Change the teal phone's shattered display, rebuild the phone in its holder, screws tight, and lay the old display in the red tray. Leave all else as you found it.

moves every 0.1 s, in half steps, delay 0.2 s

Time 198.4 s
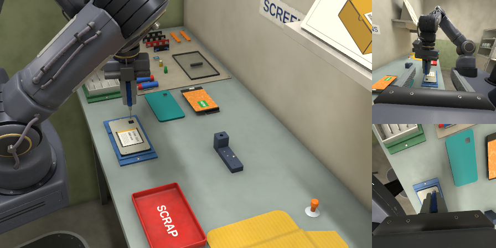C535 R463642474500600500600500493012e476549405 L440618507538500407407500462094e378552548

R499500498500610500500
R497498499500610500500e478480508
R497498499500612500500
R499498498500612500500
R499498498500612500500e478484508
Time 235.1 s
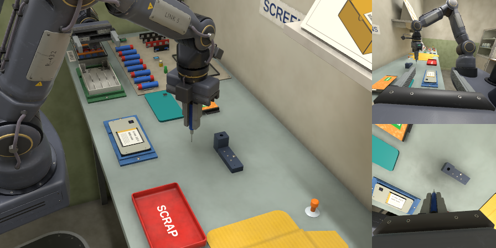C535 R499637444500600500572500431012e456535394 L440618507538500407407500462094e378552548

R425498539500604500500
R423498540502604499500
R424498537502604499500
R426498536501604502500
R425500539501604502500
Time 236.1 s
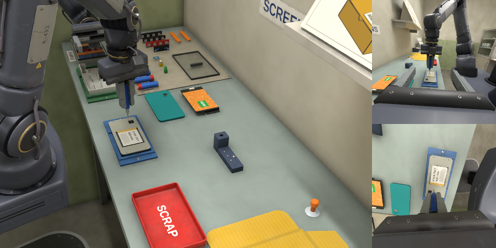C535 R459638466500600500410500456012e445529408 L440618507538500407407500462094e378552548

R478506510501518502500
hold
R499498498500502500500
hold
hold
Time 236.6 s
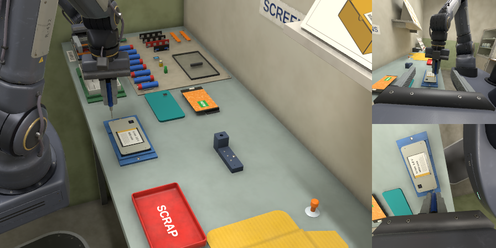C535 R451640470500600500402500479012e444529412 L440618508538500407407500462094e378552548

hold
hold
R500498496
hold
R500500496
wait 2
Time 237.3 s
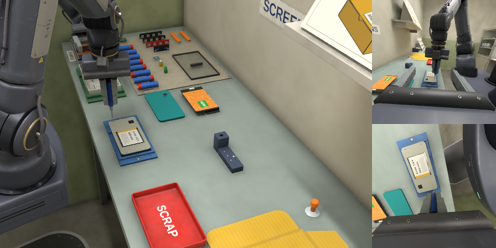C535 R451640469500600500402500480012e444529411 L440618507538500407407500462094e378552548

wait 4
R499504498
R498508501
R497510499
R499510498
R499508498
R499506498500492500500
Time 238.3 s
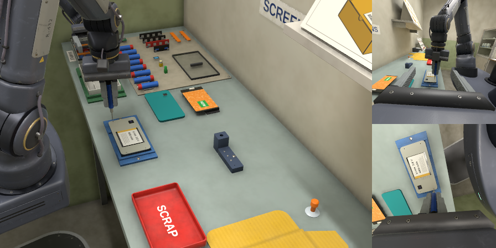C535 R451642470500600500402500479012e444530413 L440618508538500407407500462094e378552548

R499504498500452500500
R499504498500410500500
R499504498500390500500
R499504498501386502500
R499504498501386502500
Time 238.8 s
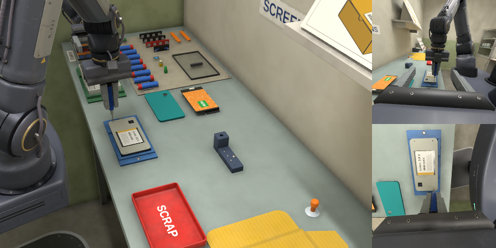C535 R451643470500600500421500438012e447531413 L440618507538500407407500462094e378552548

R497504497502384499500
R497504497502388499500
R499504498500388500500e529514493
R499504498498386501500
R499504498500386500500
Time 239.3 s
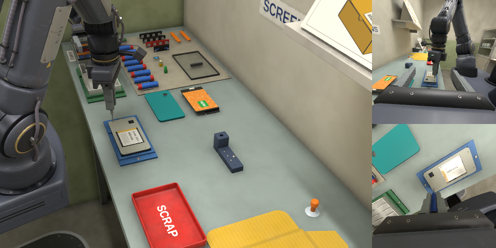C535 R451643470501600500516500401012e453533410 L440618507538500407407500462094e378552548

R499504496500386500500
R499504496500388500500
R499504496500386500500
R499504496500384500500
R499504498500384500500e535522495
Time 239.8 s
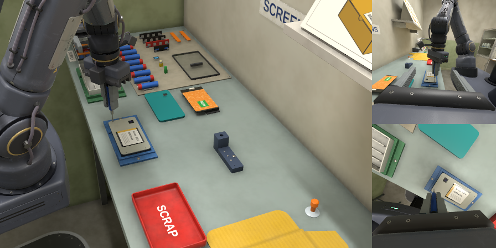C535 R451643470500600501594500466012e459536408 L440618508538500407407500462094e378552548

R499504498498386501500
R499504498500386500500
R499504496500388500500
R499504496499384498500
R499504496500386500500e535528495
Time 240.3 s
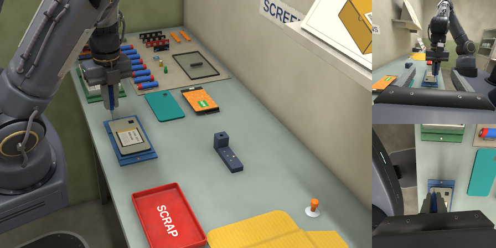C535 R451643470500600500574500567012e467541406 L440618507538500407407500462094e378552548

R499504496500386500500
R499504498500394500500
R499504498500432500500
R499504498500474500500
hold
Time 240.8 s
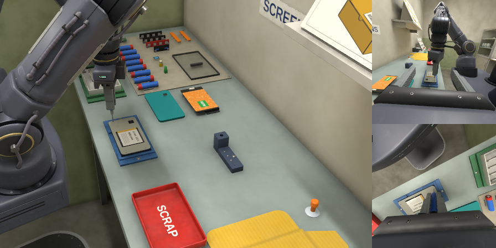C535 R451643470500600500484500599012e474547404 L440618507538500407407500462094e378552548

hold
R499500496
R499496496500508500500
R499496498500548500500
R499496498500590500500
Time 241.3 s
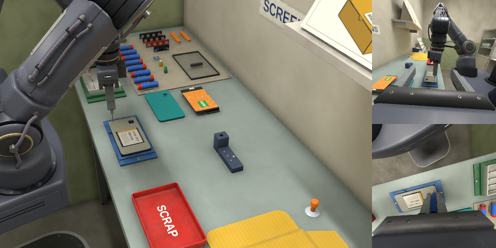C535 R451643469500600500482500598012e474547404 L440618507538500407407500462094e378552548

R499498498500610500500e474478505
R497498499500610500500
R499498498500612500500
R499498498500610500500
R497500499500610500500
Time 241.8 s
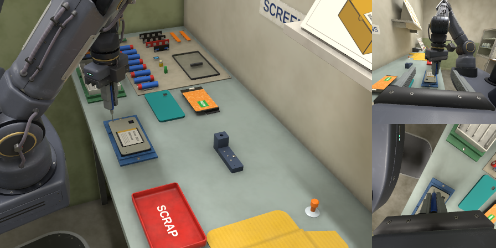C535 R451642469500600500571500570012e466541406 L440618507538500407407500462094e378552548

R499500498500612500500
R499498498500612500500e481488505
R497498499500610500500
R499498498500612500500
R499498498500612500500
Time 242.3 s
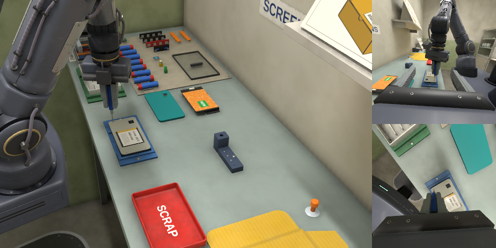C535 R451642469500600500596500472012e459536408 L440618507538500407407500462094e378552548

R497500499500612500500
R499500498500612500500
R499498498500612500500
R499498498500612500500
R497500499502614499500e485494506
